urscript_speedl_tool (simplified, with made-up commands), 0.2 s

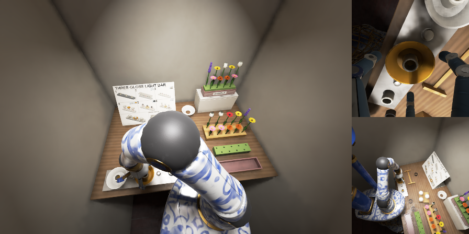R -173 703 160, 1 100 2, -10 -2 99, 122, tips 0 -69 147, 59 34 147, -60 34 147. Base. Camera 778, 0 79 61, 100 0 0

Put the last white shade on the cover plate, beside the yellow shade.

speedl(in_tool([-0.127, 0.071, -0.068, 0.00, 0.00, -0.04]), a=5)
rq_move(33)
set_thumb([0.000, 0.000, 0.000])
set_index([0.000, 0.000, 0.000])
set_middle([0.000, 0.000, 0.000])
set_base([0.000, 0.000, 0.00])
